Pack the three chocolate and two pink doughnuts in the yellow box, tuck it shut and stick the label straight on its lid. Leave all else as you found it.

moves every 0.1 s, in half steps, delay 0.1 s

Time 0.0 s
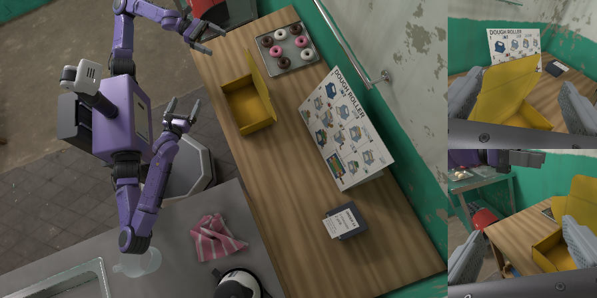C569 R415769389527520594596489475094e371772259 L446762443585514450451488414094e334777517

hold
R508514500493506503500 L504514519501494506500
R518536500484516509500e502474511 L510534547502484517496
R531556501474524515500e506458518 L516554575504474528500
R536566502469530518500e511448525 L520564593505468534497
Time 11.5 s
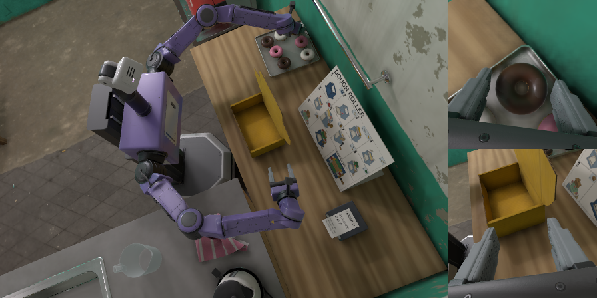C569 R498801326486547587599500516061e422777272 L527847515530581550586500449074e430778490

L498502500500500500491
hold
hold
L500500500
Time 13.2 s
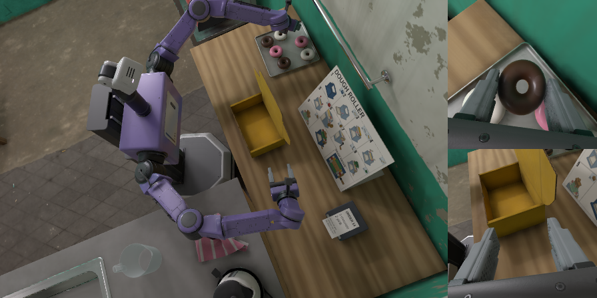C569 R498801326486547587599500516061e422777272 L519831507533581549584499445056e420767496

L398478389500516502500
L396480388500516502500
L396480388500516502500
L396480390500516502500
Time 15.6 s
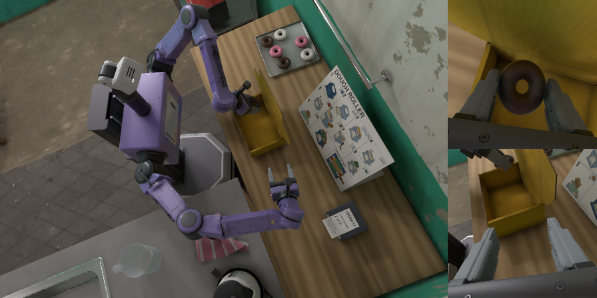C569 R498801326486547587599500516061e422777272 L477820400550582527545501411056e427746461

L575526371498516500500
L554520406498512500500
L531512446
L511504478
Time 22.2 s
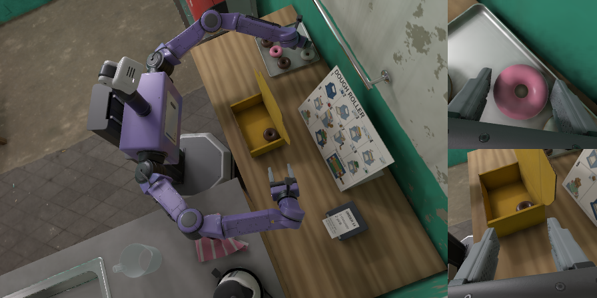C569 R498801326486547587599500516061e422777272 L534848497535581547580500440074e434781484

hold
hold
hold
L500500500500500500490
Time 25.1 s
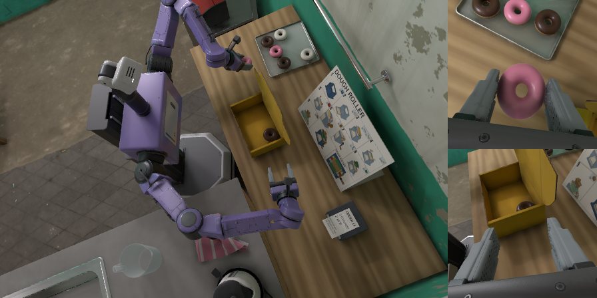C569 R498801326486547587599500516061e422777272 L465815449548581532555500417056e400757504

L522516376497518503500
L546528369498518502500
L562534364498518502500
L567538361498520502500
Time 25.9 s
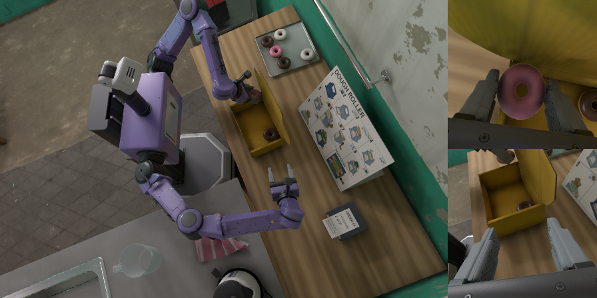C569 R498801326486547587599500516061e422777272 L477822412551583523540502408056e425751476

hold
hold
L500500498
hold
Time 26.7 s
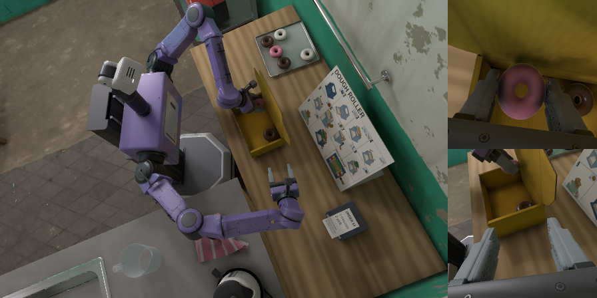C569 R498801326486547587599500516061e422777272 L481829405552583520537500407056e431755470

L500604500
L498588500
L498564500
hold
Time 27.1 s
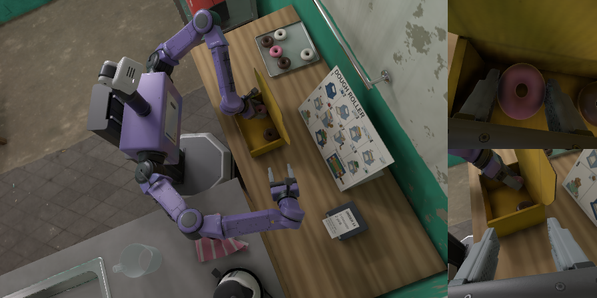C569 R498801326486547587599500516061e422777272 L481845405553582520536500407056e436762467

L500516500500500500515
hold
hold
hold
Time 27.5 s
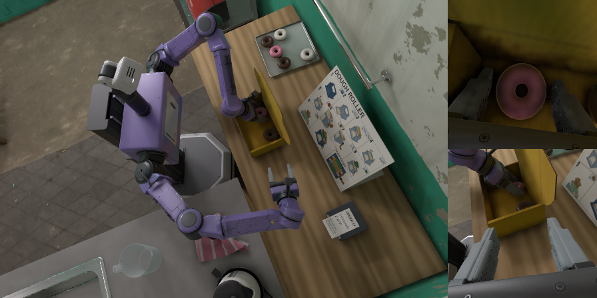C569 R498801326486547587599500516061e422777272 L481848405553583520536500407071e437763466

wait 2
L500456502
L500412502
L500372502
L494362507
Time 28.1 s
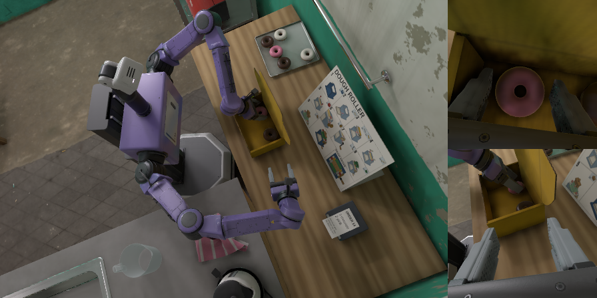C569 R498801326486547587599500516061e422777272 L481841405553583520536500407071e435761468

L483382531500506502500
L468408558500512502500
L451434589500520502500
L441448607502522502500
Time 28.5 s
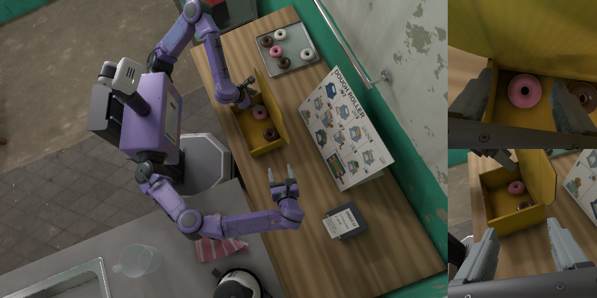C569 R498801325486547587599500516061e422777272 L478822410553583518532500405071e427753475

L436458617502524502500
L438466619501524504500
L450478620501524504500
L464490621501524504500
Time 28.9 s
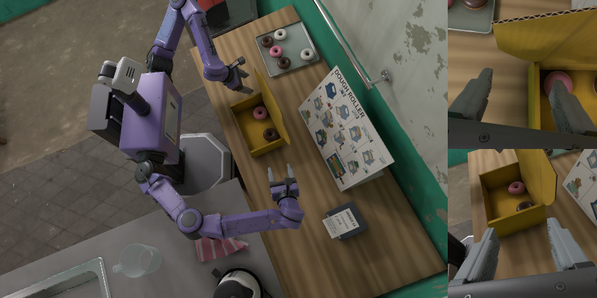C569 R498801326486547587599500516061e422777272 L469815428554583511520500402071e410755496

L484506624501526504500
L500520625501526504500
L517532625501524504500
L529542624502524502500
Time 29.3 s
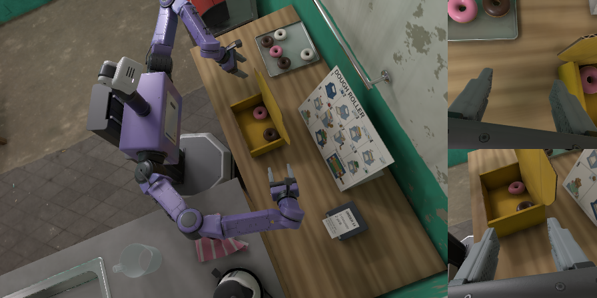C569 R498801326486547587599500516061e422777272 L466816450553585502504500400071e388779516

L545546619502524502500
L556546613502524502500
L575544601502524502500
L590540590502524502500
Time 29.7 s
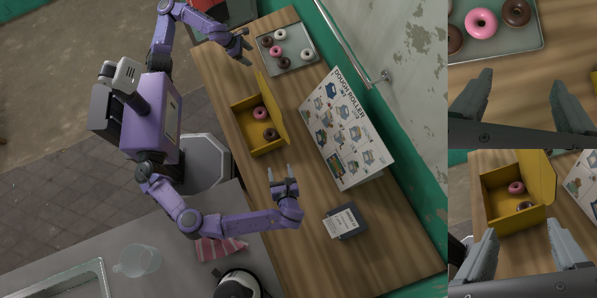C569 R498801326486547587599500516061e422777272 L473822466552585496492500400071e381793519

L605540577501526504500
L615536569502526502503
L623534565502526502500
L620532560500526500500
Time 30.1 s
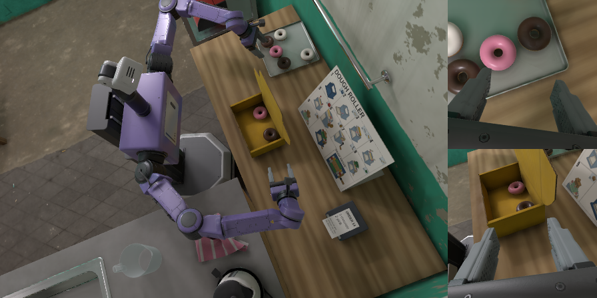C569 R498801326486547587599500516061e422777272 L491829479548587488476500403074e387785517

L588522545500518500500
L551512526
hold
hold
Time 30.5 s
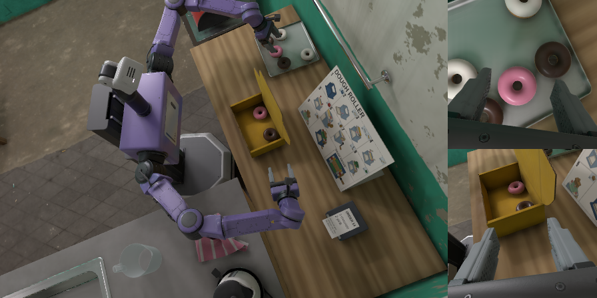C569 R498801326486547587599500516061e422777272 L502831484547587484468499405074e395778514

hold
hold
hold
hold
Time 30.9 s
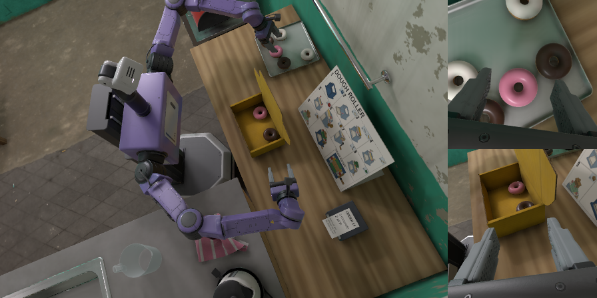C569 R498801326486547587599500516061e422777272 L503831484547587484468500405074e395778514

L500500500
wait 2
L500540500
L500578500500502500500
L498600500
L500592502
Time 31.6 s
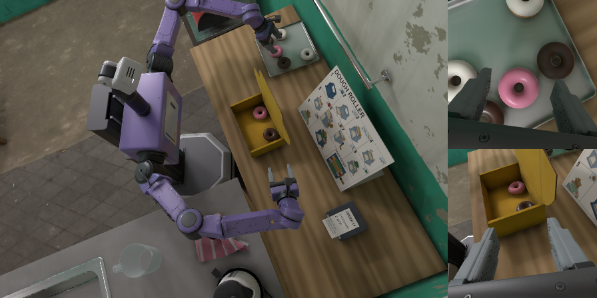C569 R498801326486547587599500516061e422777272 L503838484547587484468500405074e397780514

L498560500
hold
L498510500
L500502500500500500491
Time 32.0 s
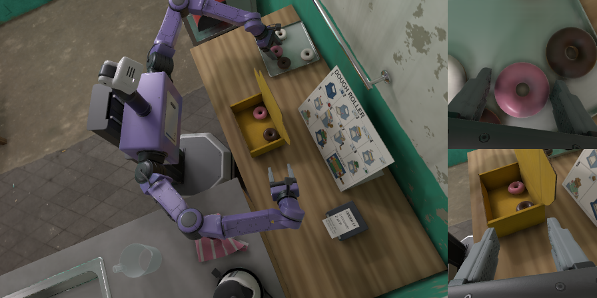C569 R498801326486547587599500516061e422777272 L503848484547587484467500406074e397781514

hold
hold
hold
hold
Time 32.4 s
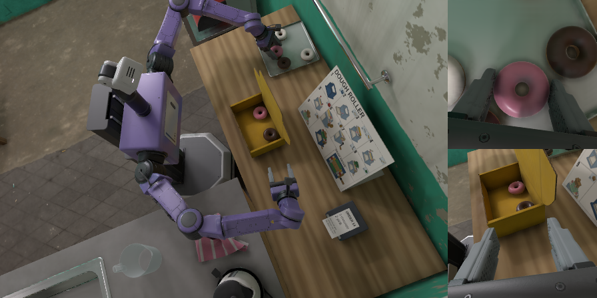C569 R498801326486547587599500516061e422777272 L503848484547587484467500405065e398781514

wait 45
L498498500500500500490
hold
hold
L500500500
hold
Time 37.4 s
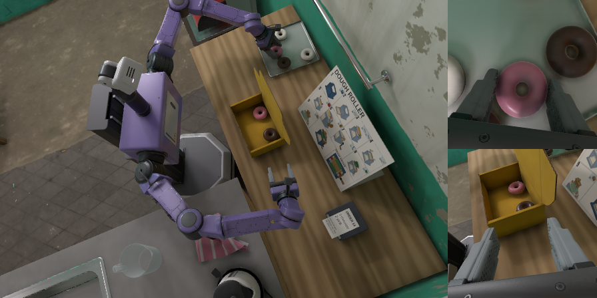C569 R498801326486547587599500516061e422777272 L502848484547587484467500405059e397781514

hold
hold
L498454500
L493414496500498500500
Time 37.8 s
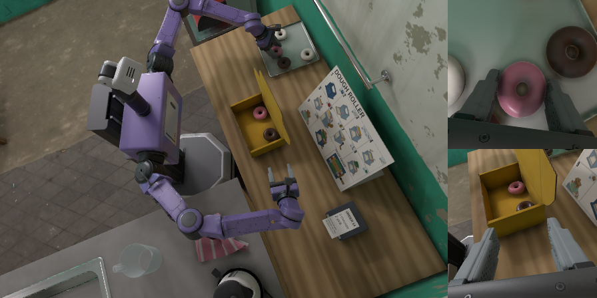C569 R498801326486547587599500516061e422777272 L503848484547587484467500405057e398781514

L474392480500494502500
L445404461501488506500
L418430438500480510500
L400450426501476513500
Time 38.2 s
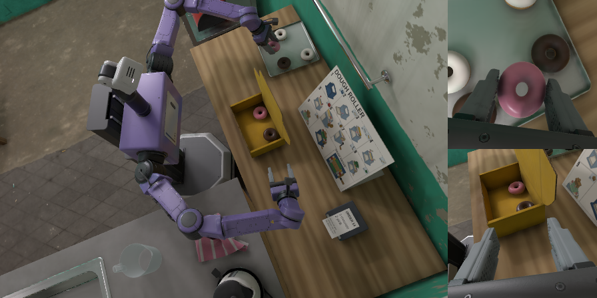C569 R498801326486547587599500516061e422777272 L498833481546587485471499404056e394780515

L390462415501474513500
L389466409501472513500
L395464402499474512500
L403464394499474512500
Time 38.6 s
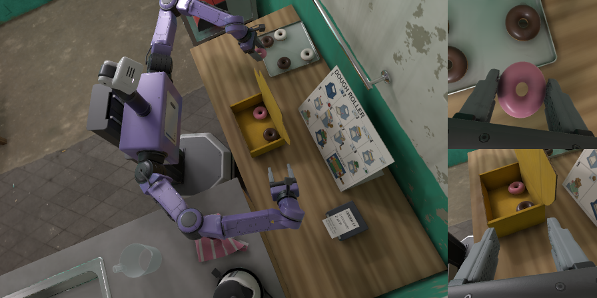C569 R498801326486547587599500516061e422777272 L481826468542590492485498401057e387783517

L415464386499476512500
L425464378499476512500
L435464370499478512500
L442464366499478512500
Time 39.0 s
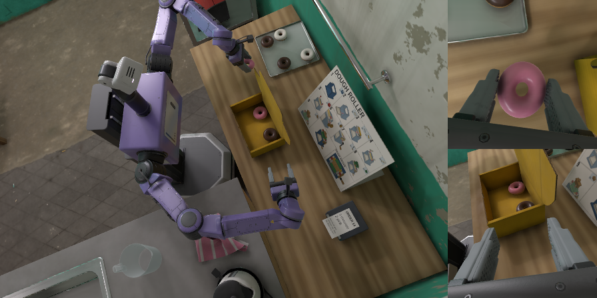C569 R498801326486547587599500516061e422777272 L467820448537593498500497400057e392771513

L451470364500480510500
L464476362500480510500
L480488362498480510500
L495500359498480510500
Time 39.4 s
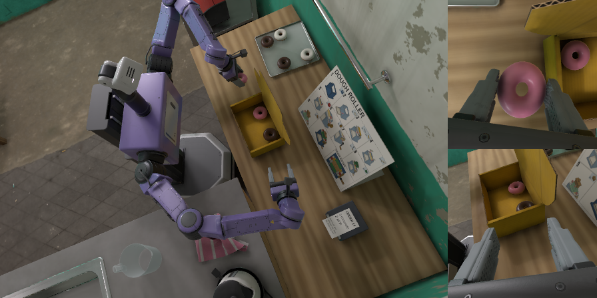C569 R498801326486547587599500516061e422777272 L461815430533594502510498401057e400758504

L514514360498482510500
L527522356498482510500
L537528357498484510500
L539530355498482508500
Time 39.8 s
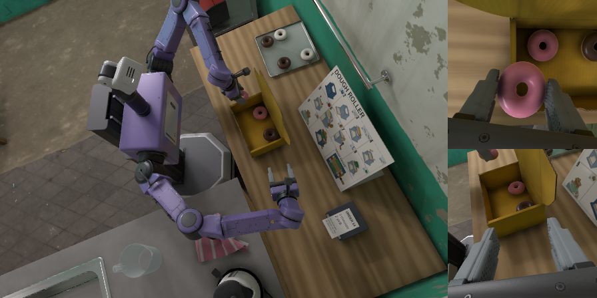C569 R498801326486547587599500516061e422777272 L463817409528596505521499402057e415748485

L541532356498484508500
L541532356498482508500
L541532356496482507500
L539530363496484507500
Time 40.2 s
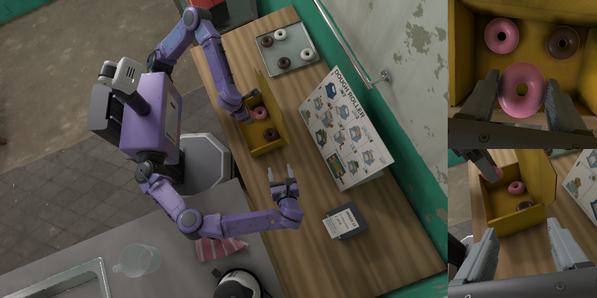C569 R498801326486547587599500516061e422777272 L470822387523597508530501405057e428748462

L529524398497488503500
L516514440
hold
L499502494498500500500
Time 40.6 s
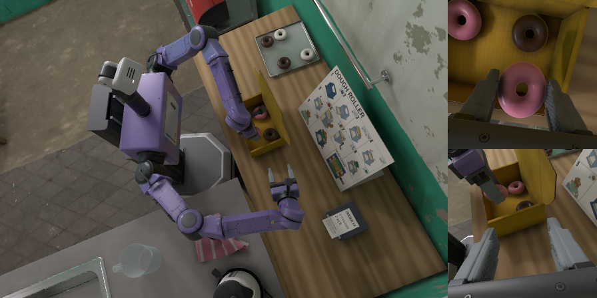C569 R498801325486547587599500516061e422777272 L474825371520598509537501407057e434752444

hold
hold
hold
L502538500
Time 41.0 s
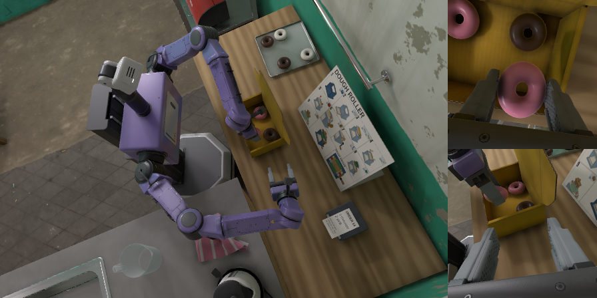C569 R498801326486547587599500516061e422777272 L474825371520598508536500407057e434753443

L502574500
L502606502
L502610500
L500596500
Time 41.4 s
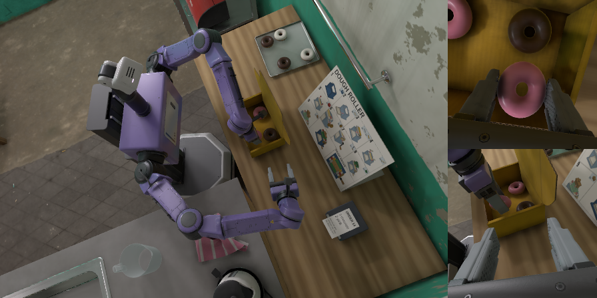C569 R498801326486547587599500516061e422777272 L474836371520598508536500407057e436757442

L498578500
L498550500
L500526500500500500515
hold
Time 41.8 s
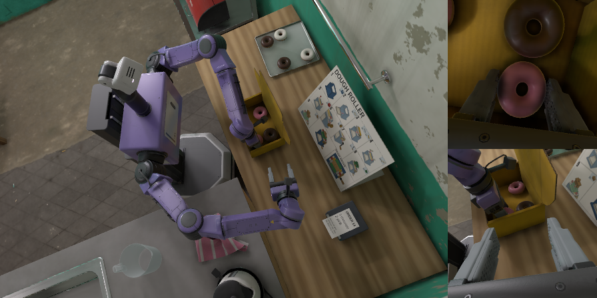C569 R498801326486547587599500516061e422777272 L474848371520598508536500407065e440763441

L500502500
hold
hold
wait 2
L500454502
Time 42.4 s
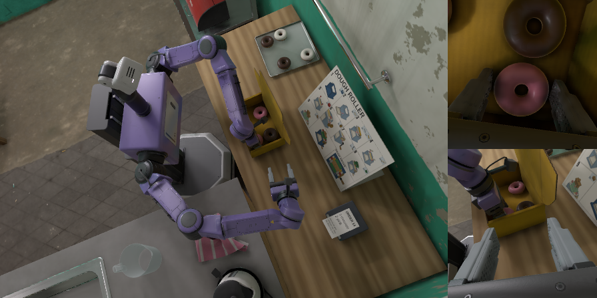C569 R498801326486547587599500516061e422777272 L474849371519598508536500407072e440764441

L502408502
L501368504
L495362511
L486392544500500498500
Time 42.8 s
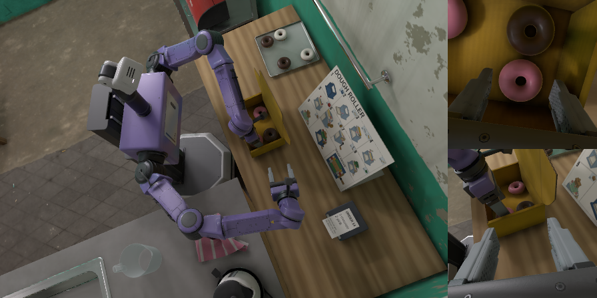C569 R498801326486547587599500516061e422777272 L474835371520598508536500407072e438759442

L475428581501500496500
L467464618503498495500
L463480637504498493500
L458488646504496493500
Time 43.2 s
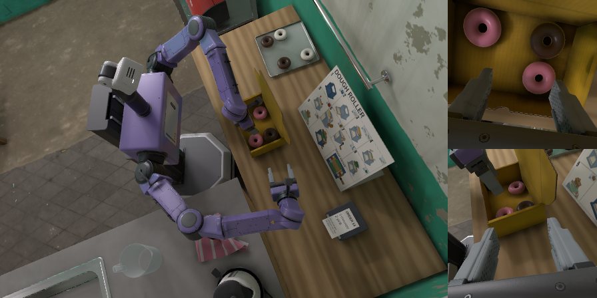C569 R498801326486547587599500516061e422777272 L470823386522597509537500407072e430750458

L458492646504496491500
L458492646504496491500
L463494645506496491500
L469496645506498493500
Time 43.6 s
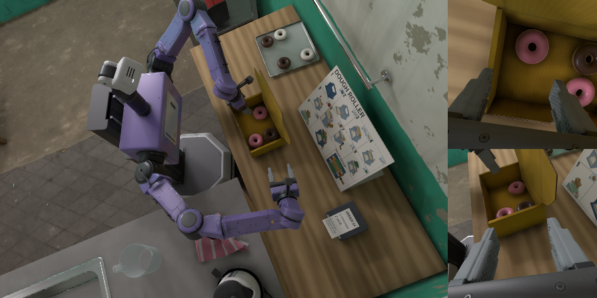C569 R498801326486547587599500516061e422777272 L464821409528596511539499408072e420748479

L477498645506498493500
L490502643506498493500e410530605
L500506642506496493500
L513510640506496493500
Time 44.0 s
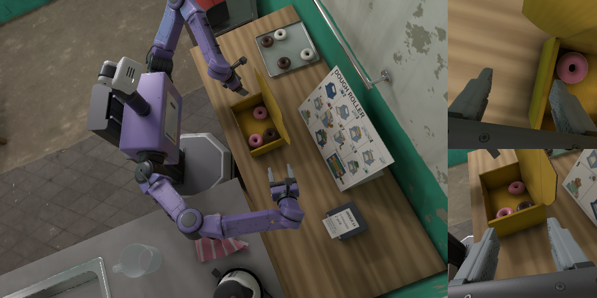C569 R498801326486547587599500516061e422777272 L462821431531594513539499408072e406752497

L526514639506496491500
L538516638506498491500e436584574
L549520636506498491500e448596566
L560524635506496491500e459596554
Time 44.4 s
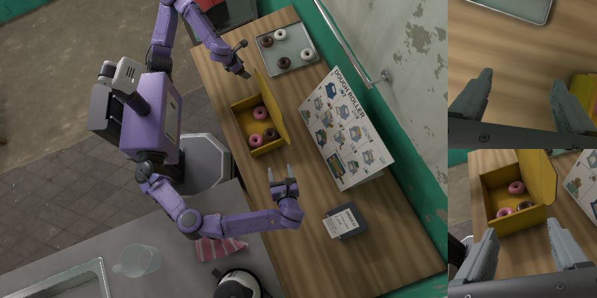C569 R498801326486547587599500516061e422777272 L466823450535592515540499409072e397760507

L567526636506496491500e464588543
L569528637506496491500e471576530
L571528637506496491503
L571528637506496491500
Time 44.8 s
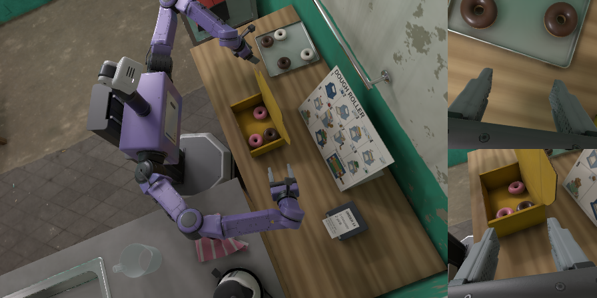C569 R498801326486547587599500516061e422777272 L478827473539590518542499409075e390777515

L571528637506496491500
L572526635506496491500
L567526630504498491500
L550518596504498493500
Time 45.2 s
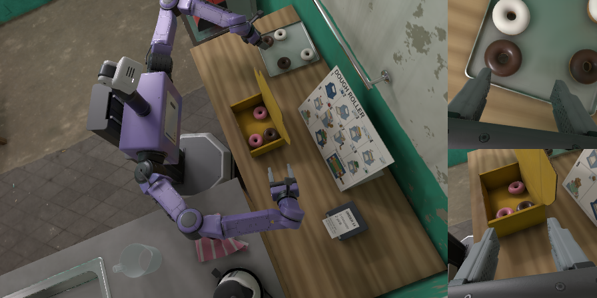C569 R498801326486547587599500516061e422777272 L487830492543588520544499410075e388781517

L528512558
L511504523
hold
hold
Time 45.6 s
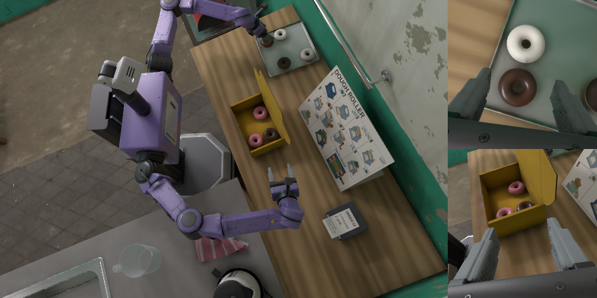C569 R498801326486547587599500516061e422777272 L492832501545587521544499410075e388783517

hold
L500540502
L498576502502500500500
L496598501
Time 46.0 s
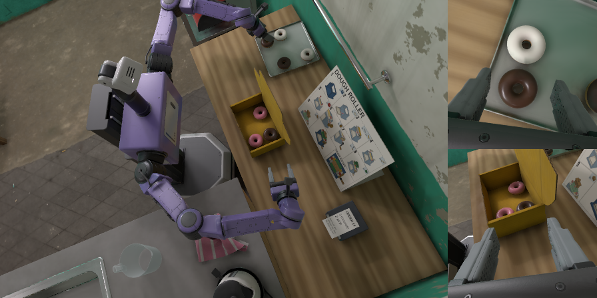C569 R498801326486547587599500516061e422777272 L492834501545587521544500410075e388783517

L498588500
L498558500
hold
hold
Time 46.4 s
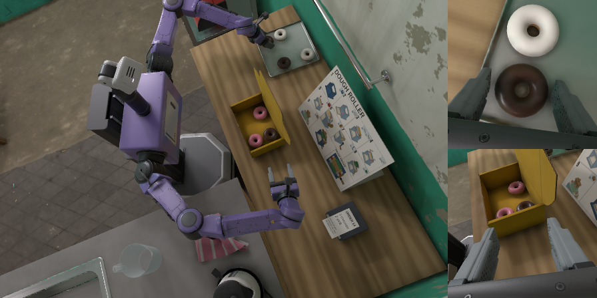C569 R498801326486547587599500516061e422777272 L492848501544587522544500410075e390785517

L500502500500500498491
hold
hold
hold
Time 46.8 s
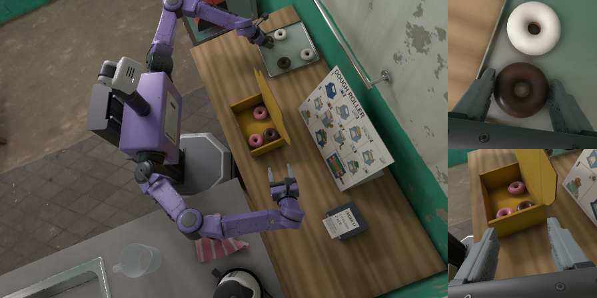C569 R498801326486547587599500516061e422777272 L492848501545586522544500410066e390785517

hold
L500500500500500500490
hold
hold
hold
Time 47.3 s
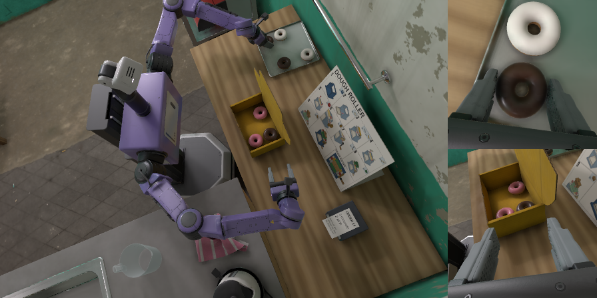C569 R498801326486547587599500516061e422777272 L492848501545586522544500410058e390785517

hold
hold
L498456500
L495416493
L484394472500500502500
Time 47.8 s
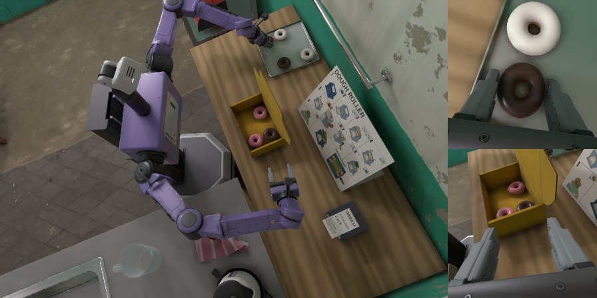C569 R498801326486547587599500516061e422777272 L492848501545586522544500410057e389785517

L468406443499500506500
L450432413496502509500
L439454392495502511500
L432468378495502511500
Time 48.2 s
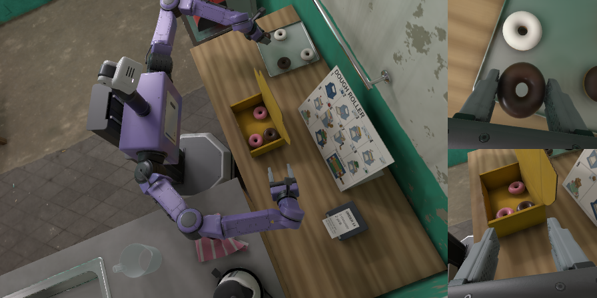C569 R498801326486547587599500516061e422777272 L488832495544587522544500410056e388783517

L427472372495502511500
L425472370495504511500
L425474368495504513500
L428476367495504513500
